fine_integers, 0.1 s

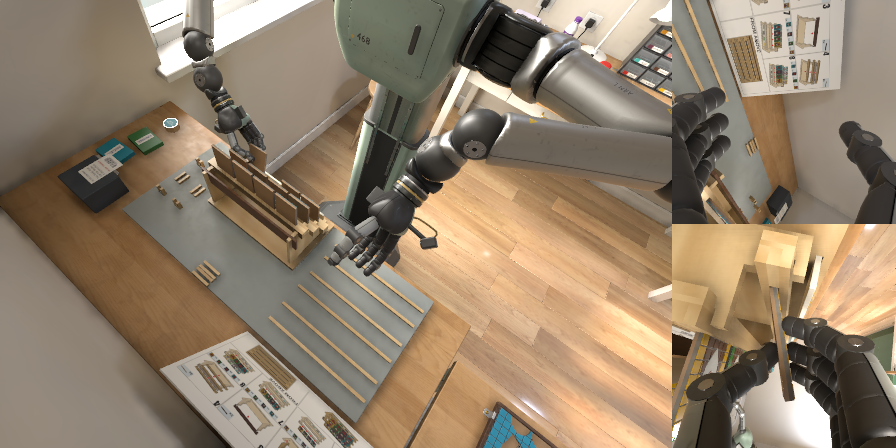R 349 -233 980, 14 77 -62, -96 -5 -28, 2, tips 0 -12 144, 23 7 146, 0 8 145, -23 7 146. L 529 216 1194, 79 -12 -60, 57 -24 79, 95, tips 0 58 145, 23 -56 147, 0 -55 147, -23 -55 146. Base. Camera 776 296 1742, -45 -23 -86, -60 79 11
34857,-23290,97984,-17682,14762,5428,153,0,-1161,14365,2303,679,14631,0,762,14451,-2303,697,14648,52875,21619,119395,18990,13980,8297,9528,0,5761,14487,2303,-5572,14662,0,-5537,14661,-2303,-5545,14645,0,0,0

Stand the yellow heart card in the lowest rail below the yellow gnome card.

34828,-23424,97987,-17956,15230,5837,0,0,1053,13235,2303,-894,13899,0,-112,14065,-2303,-852,13937,52853,21596,119415,18987,13976,8299,9560,0,5812,14488,2303,-5670,14651,0,-5512,14662,-2303,-5521,14645,15,-1,0
